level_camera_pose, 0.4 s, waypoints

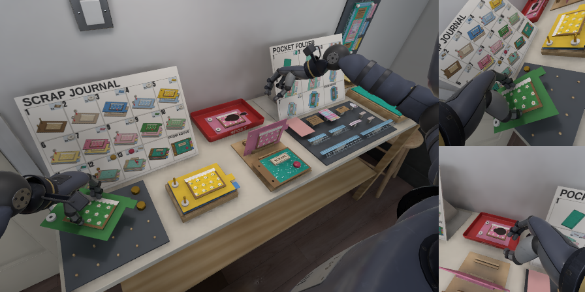R 212 431 723, -46 86 -23, -46 0 89, 27, tips 16 26 124, 23 69 125, 6 69 125, -10 40 65, -21 39 59. L -283 504 301, 0 100 0, -8 0 -100, 57, tips 14 -11 125, 24 -81 126, 7 -85 125, -10 -43 56, -22 -41 51. Base. Camera 598, 4 69 72, 100 -6 0
R553608431454586477454500589027t500500500i500500500m500500500r500500500l500500500 L429626325500600500492500400057t500500500i500500500m500500500r500500500l500500500 B500500500

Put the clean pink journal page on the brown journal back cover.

R575612421427555459449498586032t500497501i501502500m501501500r500500501l500500501 L429626325500600500492500400043t503470494i498515498m499515497
